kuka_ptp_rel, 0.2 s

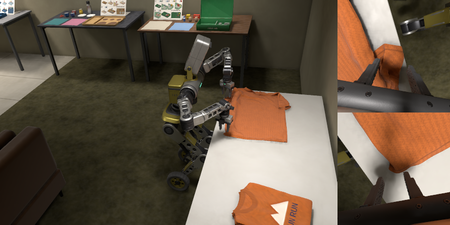R joints 112 75 -105 128 99 -87 -21, 336 -274 842, 2 6 -100, 96 -27 0, 44. L joints 110 53 -100 138 103 -86 -38, 285 166 848, 0 1 -100, -85 52 0, 61. Torso joints 259. Base. Camera 564 -1893 2133, -30 77 -57, 95 30 -9

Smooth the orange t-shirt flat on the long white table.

R: PTP_REL {A1 -1.34, A2 -1.62, A3 -2.61, A4 0.54, A5 -2.96, A6 2.02, A7 2.66}
L: PTP_REL {A1 -2.61, A2 -0.88, A3 -2.32, A4 0.52, A5 -4.20, A6 2.49, A7 -0.87}
